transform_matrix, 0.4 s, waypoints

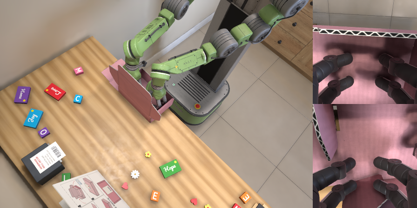R 673 -87 37, 14 12 -98, 0 99 12, 24, tips 18 -20 146, 18 20 146, -18 20 147, -18 -20 146. L 625 33 16, 1 0 -100, -2 100 0, 34, tips 19 26 145, 18 -24 145, -18 -24 145, -18 23 145. Base. Camera 1129 355 1140, -40 -24 -89, -70 70 13
right matrix: -0.990 0.001 0.142 0.673 0.018 0.993 0.115 -0.087 -0.140 0.117 -0.983 0.037; gripper: 0.024; thumb: 0.018 -0.020 0.146; index: 0.018 0.020 0.146; middle: -0.018 0.020 0.147; ring: -0.018 -0.020 0.146
left matrix: -1.000 -0.022 0.009 0.625 -0.022 1.000 0.004 0.033 -0.009 0.003 -1.000 0.016; gripper: 0.034; thumb: 0.019 0.026 0.145; index: 0.018 -0.024 0.145; middle: -0.018 -0.024 0.145; ring: -0.018 0.023 0.145
base: 0.000 0.000 0.000

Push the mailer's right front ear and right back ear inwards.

right matrix: -0.992 0.007 0.130 0.676 0.022 0.993 0.119 -0.100 -0.128 0.120 -0.984 0.035; thumb: 0.018 -0.021 0.146; index: 0.018 0.021 0.146; middle: -0.018 0.020 0.146; ring: -0.018 -0.020 0.147
left matrix: -1.000 -0.019 0.000 0.620 -0.019 1.000 0.001 0.034 0.000 0.001 -1.000 -0.003; gripper: 0.040; thumb: 0.018 0.028 0.147; index: 0.018 -0.028 0.146; middle: -0.018 -0.028 0.147; ring: -0.018 0.028 0.147
base: 0.000 0.000 -0.001
